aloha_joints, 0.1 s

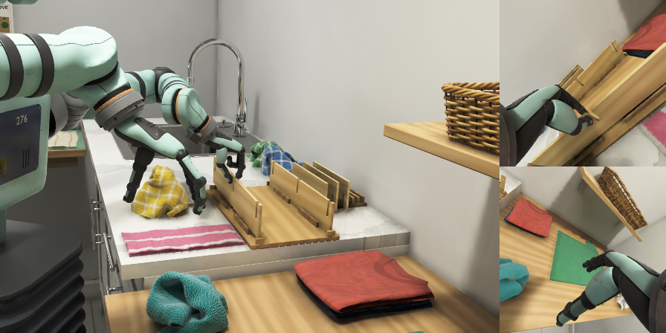R joints 107 76 -75 126 -131 95 -131, 463 -167 203, 0 0 -100, 100 0 0, 81, tips 13 -10 103, 18 89 104, 3 90 105. L joints 54 86 -44 139 87 -116 138, 433 319 89, 10 4 -99, -82 -56 -10, 0, tips 13 -34 103, 14 -46 104, 6 -38 53. Torso joints 240. Base. Camera 721 -806 443, -21 94 -27, 97 23 3
[0.949, 1.508, -0.770, 2.421, 1.527, -2.023, 2.407, 0.00, 0.013, -0.034, 0.103, 0.014, -0.046, 0.104, 0.006, -0.038, 0.053, 1.876, 1.324, -1.318, 2.198, -2.283, 1.657, -2.295, 1.00, 0.013, -0.010, 0.103, 0.018, 0.089, 0.104, 0.003, 0.090, 0.105, 0.240, 0.000, 0.000, 0.000]

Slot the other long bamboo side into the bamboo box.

[0.945, 1.505, -0.772, 2.421, 1.518, -2.021, 2.408, 0.00, 0.017, -0.062, 0.088, 0.020, -0.020, 0.089, 0.006, -0.038, 0.054, 1.876, 1.324, -1.318, 2.198, -2.283, 1.657, -2.295, 1.00, 0.013, -0.010, 0.103, 0.018, 0.089, 0.104, 0.003, 0.090, 0.105, 0.240, 0.000, 0.000, 0.000]
